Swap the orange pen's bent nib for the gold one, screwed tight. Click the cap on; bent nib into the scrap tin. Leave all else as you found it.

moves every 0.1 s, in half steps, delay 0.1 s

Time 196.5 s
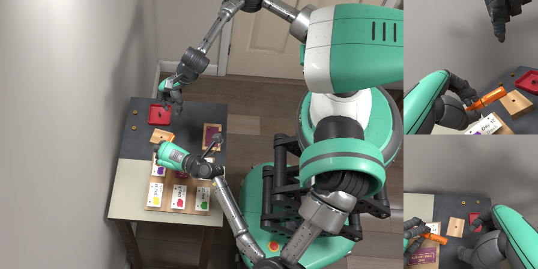C559 R488772436514594469420530552018t539535623i515591625m506545593r490539574l478538562e547720512 L481799412468586540584546470010t516468625i525442626m506443626r490457557l479461553e556768309

Rt507561455i508538478m499595502r492603515l485575528
Ri507518486m502560481r496578491l484578499
Rt486523482i503507493m502522485r500535483l487548482
Rt492507496i502505494m501509492r500509492
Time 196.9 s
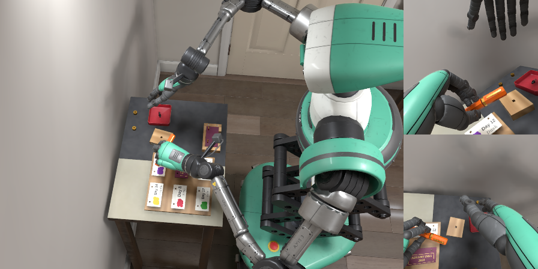C559 R488772436514594469420530552026t559602575i526640601m504647608r483639604l462619590e547720512 L481799412468586540584546470010t516468625i525442626m506443626r490457557l479461553e556768309

Rt496501501i501503496m501506494r500506494l498504495
R500500500500496502500t498500501 L498500502504500497500
R498502500501492506500t499500500m500502498r500503497l500501499 L499498504508500497500
R494506501502484512500 L495498509513498492500
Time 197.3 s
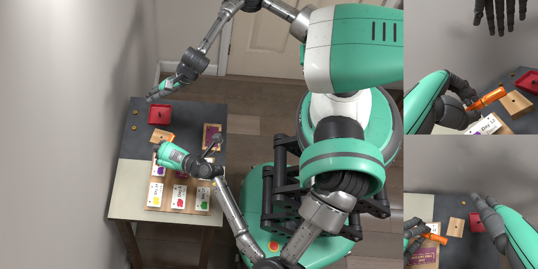C559 R488772436514594469419529551029t556603575i527643597m505653603r483644598l460622585e547720512 L481799413469585542584545471010t516468625i525442626m506443626r490457557l479461553e556768309

R490508501500476516500 L493498511519498489500
R490510501500470518500 L492498515522498487500
R490510501501470520500 L492500515524498487500
R490510501501470522500 L492500517524498487500
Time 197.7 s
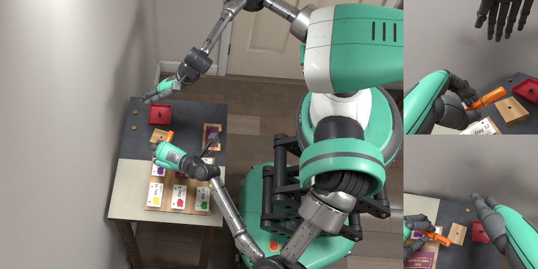C559 R486774437507596472407517533030t556603574i527643597m504653602r483645598l460623585e550722516 L479798416475580555589541479010t516468625i525442626m506443626r490457557l479461553e556770311

R488510502503470522500 L492500515524498487500
R488510502503468520500 L492500517524498487500
R488510502501470520500e519506518 L492500517524498487500
R490510501501470520500e521504519 L492500517524498487500
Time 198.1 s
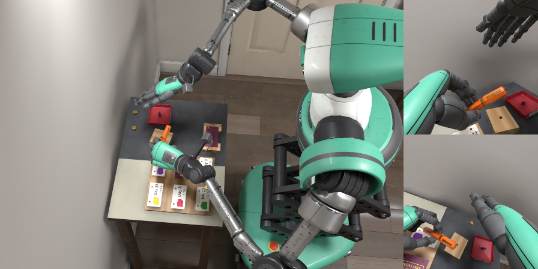C559 R483776437500597475401504514030t556603574i527643597m504653602r483645598l460623585e554725519 L478799420481572566592536487010t516468625i525442626m506443626r490457557l479461553e556773314

R490510501501470522500 L492498517526498486500
R490510501501468522500 L492500515524496487500
R488512504501470520500 L492502517524496487500
R486510504501470520500 L492500517524498487500
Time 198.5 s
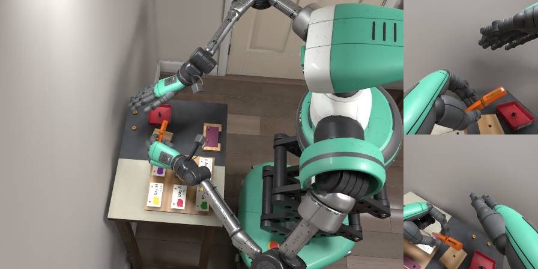C559 R480779437491596475401488491030t556603574i527643597m504653602r483645598l460623585e558727523 L477798424486561578596528494010t516468625i525442626m506443626r490457557l479461553e557776317

R488510504501470520500 L492500517524498487500
R488510504501470520500 L492502517524498487500
R488510504501470522500 L494502517524498487500
R488510504501470522500 L492502517524498487500
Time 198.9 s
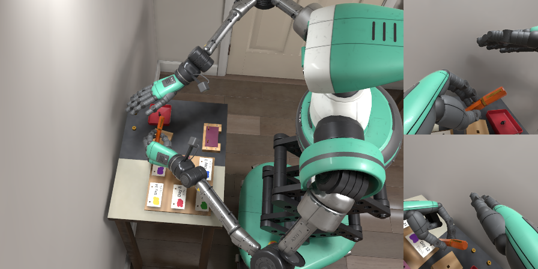C559 R477781438483595473408475469030t556603574i527643597m504653602r483645598l460623585e561729525 L475798428491547588598519500010t516468625i525442626m506443626r490457557l479461553e557779321

R488510504501470520500 L492500517524498487500
R488510504501470520500 L492500517524498487500
R488510502501470520500 L494502517524498487500
R488510502503470520500e482454488 L494504517522498487500
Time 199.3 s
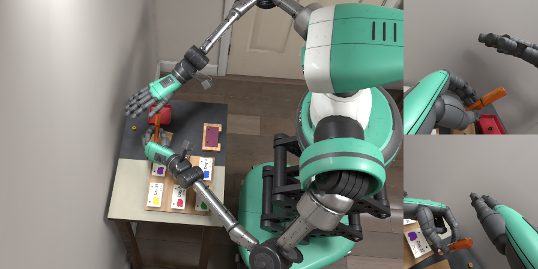C559 R475783438475592469422462450030t556603574i527643597m504653602r483645598l460623585e561727525 L473798432493531595599509504010t516468625i525442626m506443626r490457557l479461553e557781325

R488510500502472518500 L494504515521498489500
R486514502500478516500 L495506511515498492500
R488522502502482514500 L499512506509498495500
R493538493501488508500 L498518502
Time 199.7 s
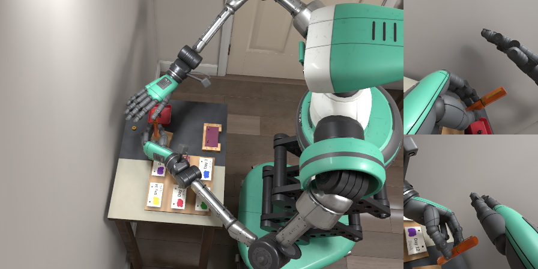C559 R472787438470589465440454435030t556603574i527643597m504653602r483645598l460623585e554713519 L472800435494519598600501506010t516468625i525442626m506443626r490457557l479461553e557783329

R494548485501494504500 L500518500
R495552480 L500518500
R495548480 L500518500
R496540484 L500514500
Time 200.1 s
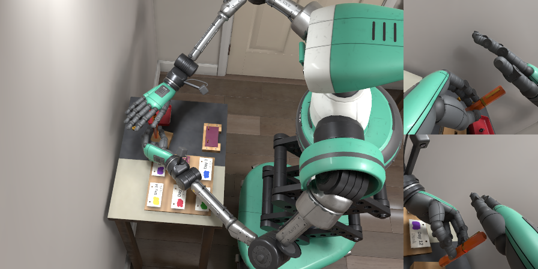C559 R470796435469588464443453433030t556603574i527643597m504653602r483645598l460623585e551722516 L472803435493518598600501506010t516468625i525442626m506443626r490457557l479461553e557783330

R497528490 L500510500
R499514494
hold
hold
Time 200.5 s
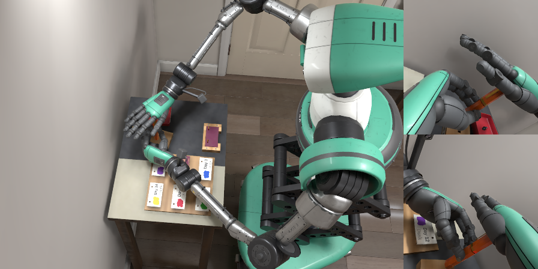C559 R470801433469588464442453433030t556603574i527643597m504653602r483645598l460623585e550726515 L472805435493518598600501506010t516468625i525442626m506443626r490457557l479461553e557783330

hold
hold
L500502500
L500506500
L502508500
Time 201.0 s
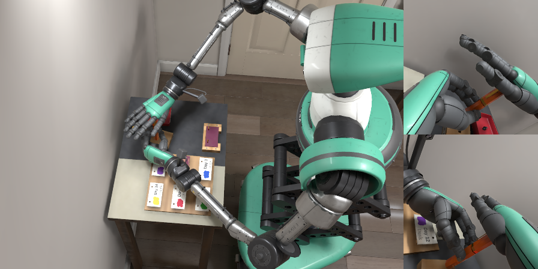C559 R470801433469588464442453433030t556603574i527643597m504653602r483645598l460623585e550726515 L472806435493518598600501507010t516468625i525442626m506443626r490457557l479461553e557783330

L502508500
L500508500
L500506500
L502498500
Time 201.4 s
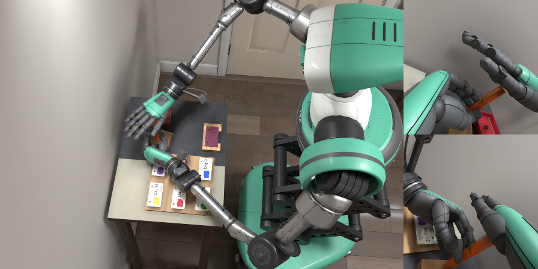C559 R470801433469588464442453433030t556603574i527643597m504653602r483645598l460623585e550726515 L472807435493518598600501507010t516468625i525442626m506443626r490457557l479461553e557784331

L502498500
hold
hold
hold
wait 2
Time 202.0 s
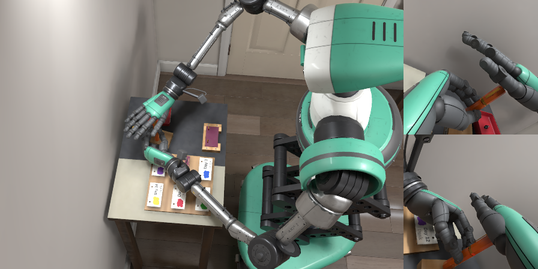C559 R470801433469588464442453433030t556603574i527643597m504653602r483645598l460623585e550726515 L472807435493518598600501507010t516468625i525442626m506443626r490457557l479461553e557784330

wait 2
R500504500
R500516500
R500524500
R500526500
R500522500
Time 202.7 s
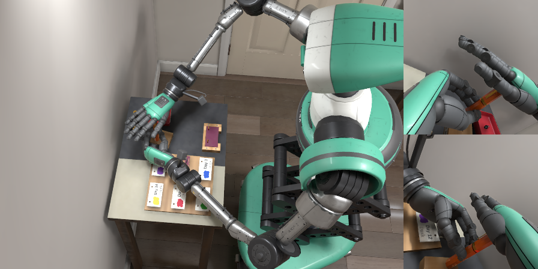C559 R470805433469588464442453433030t556603574i527643597m504653602r483645598l460623585e549729514 L472807435493518598600501507010t516468625i525442626m506443626r490457557l479461553e557784330

R502518500
R500514500
R502520502
R502524502
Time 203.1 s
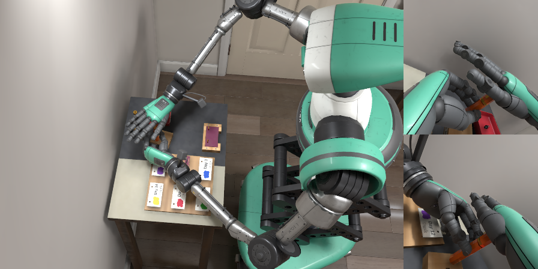C559 R469807432469588464443452433030t556603574i527643597m504653602r483645598l460623585e549731514 L473807435493518598600501507010t516468625i525442626m506443626r490457557l479461553e557784330

R502530502
R504534501
R504536501 L498500500
R504538501
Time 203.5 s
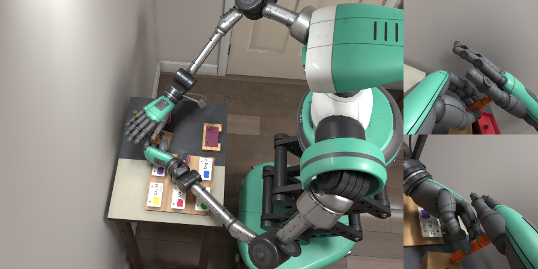C559 R469807432468588464443452433030t556603574i527643597m504653602r483645598l460623585e549731514 L473807435493518598600501507010t515468625i525442626m506443626r490457557l479461553e557784331

hold
R502538502
hold
R505538503
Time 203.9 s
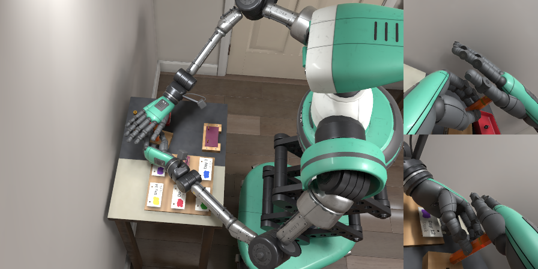C559 R469807432468588464443452433030t556603574i527643597m504653602r483645598l460623585e549731513 L473807435493518598600501507010t516467625i525442626m506442626r490457557l479461553e557784331

hold
hold
R504528501
R504516501
R502494502
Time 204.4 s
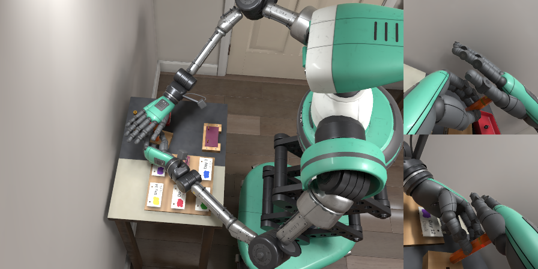C559 R470807433469588465443453433030t556603574i527643597m504653602r483645598l460623585e549731514 L473807435493518598600501507010t516468625i525442626m506443626r490457557l479461553e557784331

R502470502
R505448505
R512440515
R527454537
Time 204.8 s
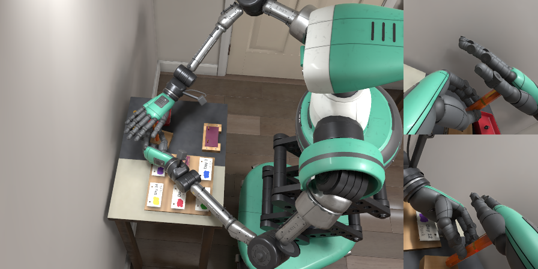C559 R471799434469588464442453433030t556603574i527643597m504653602r483645598l460623585e552725517 L472807435493518598600501507010t516468625i525442626m506443626r490457557l479461553e557784330

R540468557
R552480574 L500496500
R559484581e564458544 L500490500
R564488586e577470546 L502478500
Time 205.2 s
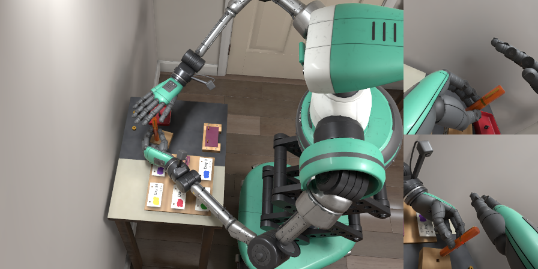C559 R481793449468588464443452433030t556603574i527643597m504653602r483645598l460623585e563716526 L472806435494518598600501506010t516468625i525442626m506443626r490457557l479461553e557783330

R564488584e578482542 L502470500498502500500
R561490580500498498500e584494539 L497472496494502501500
R557494575499498496500e590516536 L495480491488502502500
R550492570e593526532 L492484485480504503500
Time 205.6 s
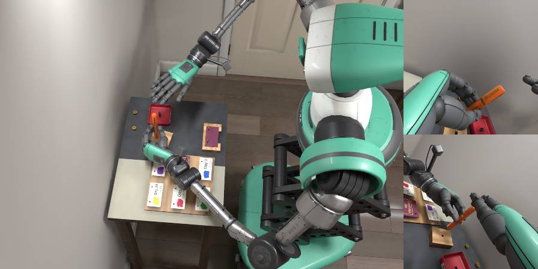C559 R491791464468588464443452433030t556603574i527643597m504653602r483645598l460623585e582716535 L472801434494521598600501506010t516468625i525442626m506443626r490457557l479461553e556781328

R547494562e590534524 L489498479470506504500
R534496546 L487504476466508505500
R518498526 L486506472464508503500
R505500509 L484506472462508503500
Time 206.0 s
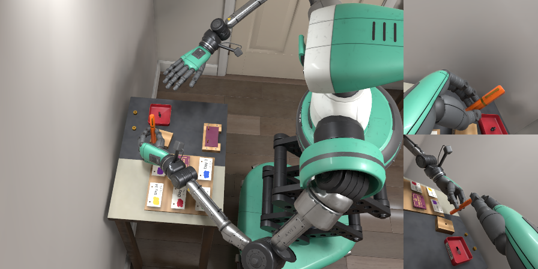C559 R500790475469588464442452434030t556603574i527643597m504653602r483645598l460623585e596722538 L470801429498544590600505499010t516468625i525442626m506443626r490457557l479461553e548772321

L484506472462508505500
L484506474462508505500
L487506476464508505500
L487504476464508505500
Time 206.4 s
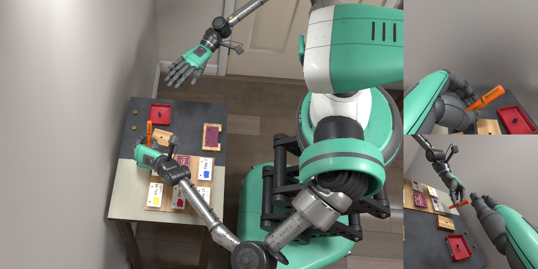C559 R500790476469588464442453434030t556603574i527643597m504653602r483645598l460623585e596722538 L467803424501564577600507493010t516468625i525442626m506443626r490457557l479461553e541762318

L487506476462508503500e470454500
L487506476462508503500
L485506476462508505500
L487506478464508505500
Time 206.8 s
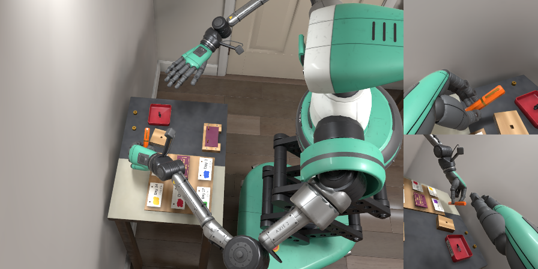C559 R500790476469588464442453433030t556603574i527643597m504653602r483645598l460623585e596722538 L464806418503584555599507484010t516468625i525442626m506443626r490457557l479461553e536754318

L487504478464508505500
L487506478462508505500
L485508478462508505500
L487508478464508503500
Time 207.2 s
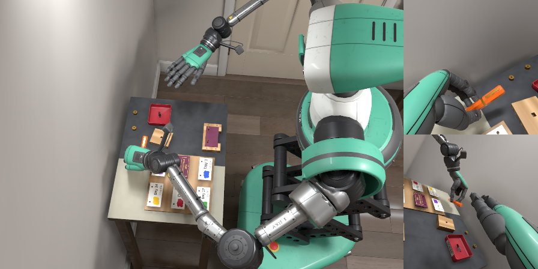C559 R500790476469588464442453433030t556603574i527643597m504653602r483645598l460623585e596722538 L461807413502594534597506478010t516468625i525442626m506443626r490457557l479461553e532749321

L487506480464508503500e479476523
L487508480464508505500e481478523
L487510482466508505500e483484524
L490518485474504504500
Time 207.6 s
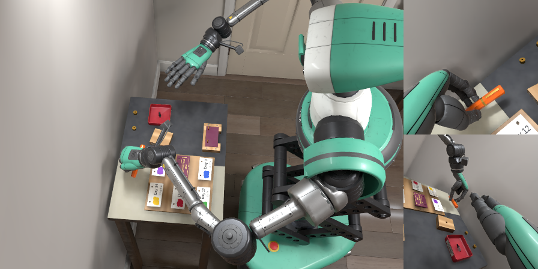C559 R500790476469588464442453433030t556603574i527643597m504653602r483645598l460623585e596721538 L458810407501600509596501471010t516468625i525442626m506443626r490457557l479461553e528745326

L495524491484502502500
L499532494492502501500
L500534498496502501500
L500528500
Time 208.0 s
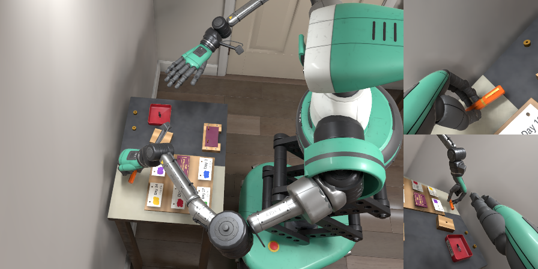C559 R500790476469588464442453433030t556603574i527643597m504653602r483645598l460623585e596721538 L457816405500600498595499469010t516468625i525442626m506443626r490457557l479461553e527747329

L500518500
L500508500
hold
hold
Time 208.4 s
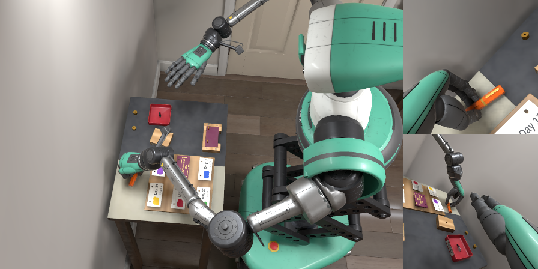C559 R500790476469588464442453433030t556603574i527643597m504653602r483645598l460623585e596721538 L457819405500600498595499469010t516468625i525442626m506443626r490457557l479461553e527748330

L500500500
L500504500
L500506500
L502508500
L502508500
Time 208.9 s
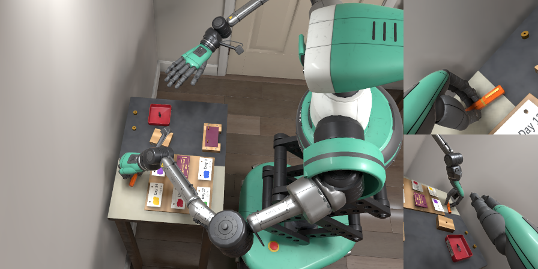C559 R500790476469588464442453433030t556603574i527643597m504653602r483645598l460623585e596721538 L457820405500600498595499469010t516468625i525442626m506443626r490457557l479461553e527749330

L500498500
hold
hold
hold
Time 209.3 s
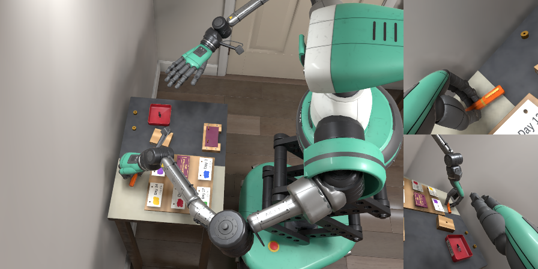C559 R500790476469588464442453433030t556603574i527643597m504653602r483645598l460623585e596721538 L457820405500600498595499469010t516468625i525442626m506443626r490457557l479461553e527749330

hold
hold
L502500500
hold
hold
L500498500
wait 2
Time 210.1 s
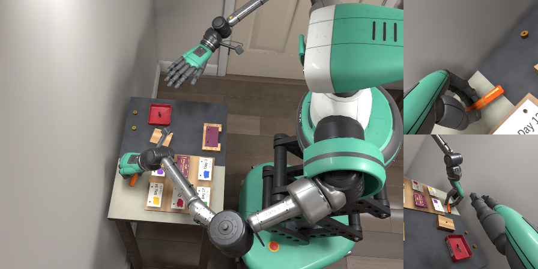C559 R500790476469588464442453433030t556603574i527643597m504653602r483645598l460623585e596721538 L457820405500600498595499469010t516468625i525442626m506443626r490457557l479461553e527749330

Lt501489497i499505498m500506497l500501501
Lt501500500i500500501m500501500l500500501
Lt500501500i500499500m500499500l500499500
Lt500501500i500498500m500498500l500499500
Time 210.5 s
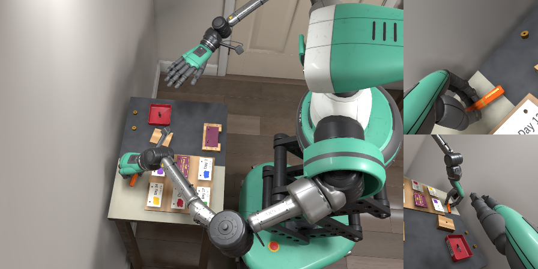C559 R500790476469588464442453433030t556603574i527643597m504653602r483645598l460623585e596721538 L457820405500600498595499469013t516470626i525441626m506442626r490457557l478461553e527749330

Lt500501499i500498499m500498499
Lt500502500i500497500m500497500
Lt499506499i500493499m500492499r500501502l501500502
Lt499507500i499490500m500490500r501503504
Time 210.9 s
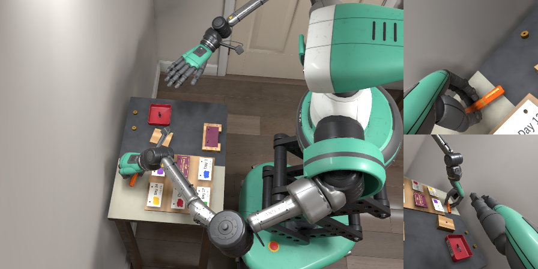C559 R500790476469588464442453433030t556603574i527643597m504653602r483645598l460623585e596721538 L457820405500600498595499469018t516471625i525439626m506439626r490457556l478460553e527749330

Lt499505499i499492500r500502506
Lm500496500r500501504l500500502
Li500499500r500500503
Lr500500502l500500502
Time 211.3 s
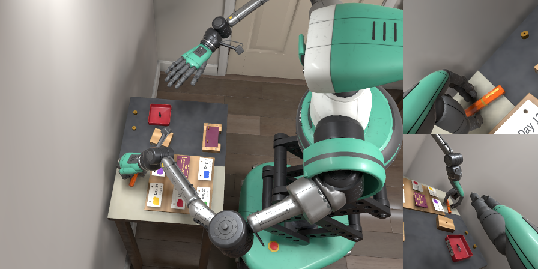C559 R500790476469588464442453433030t556603574i527643597m504653602r483645598l460623585e596721538 L457820405500600498595499469032t515477624i524430626m506430625r490460563l478460557e527749330

Lr500500502
Lr500500502l501500502
Lt500499500r500500502
Lr500500502l500500502
L500498500l500500501
L500494500
L502484500
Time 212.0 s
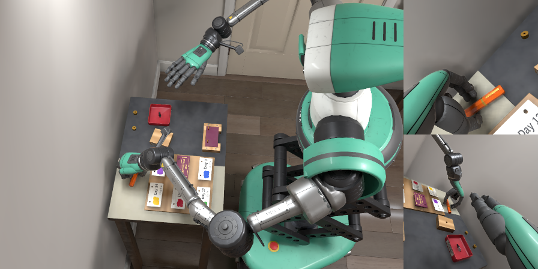C559 R500790476469588464442453433030t556603574i527643597m504653602r483645598l460623585e596721538 L457819405500600498595499469031t515476624i524430626m506430625r490460566l478461559e527749330

L504470497
L509458493
L522448483
L537440473
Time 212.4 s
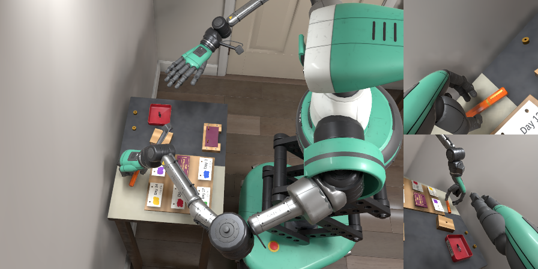C559 R500790476469588464442453433030t556603574i527643597m504653602r483645598l460623585e596721538 L459811404500600498595499469031t515476624i524430626m506430625r490460566l478461559e528746326

L551434463
L559434458e528466436
L559436458e532464437
L549448463
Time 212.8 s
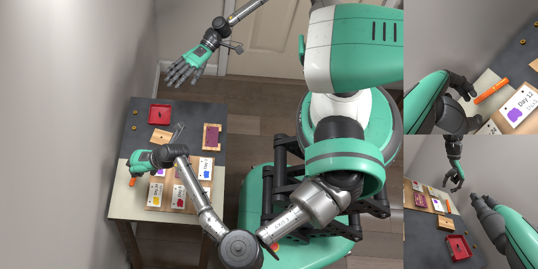C559 R500790476469588464442453434030t556603574i527643597m504653602r483645598l460623585e596722538 L470797395499600498595500469031t515476624i524430626m506430625r490460566l478461559e534739313

L535462473
L522480485
L509490495
hold
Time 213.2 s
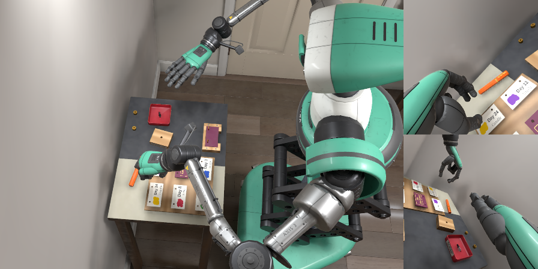C559 R500790476469588464442453433030t556603574i527643597m504653602r483645598l460623585e596721538 L475792392499600498595500469031t515476624i524430626m506430625r490460566l478461559e537737308

hold
L500500500
hold
hold
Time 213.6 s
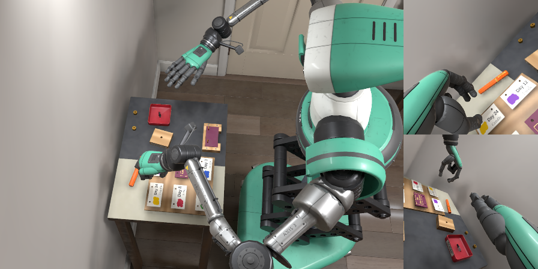C559 R500790476469588464442453433030t556603574i527643597m504653602r483645598l460623585e596721538 L475792392500600498595500469031t515476624i524430626m506430625r490460566l478461559e537737308

hold
hold
hold
hold
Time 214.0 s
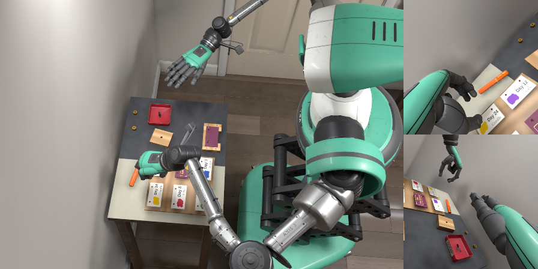C559 R500790476469588464442453433030t556603574i527643597m504653602r483645598l460623585e596721538 L475792392500600498595499469031t515476624i524430626m506430625r490460566l478461559e537737308

done
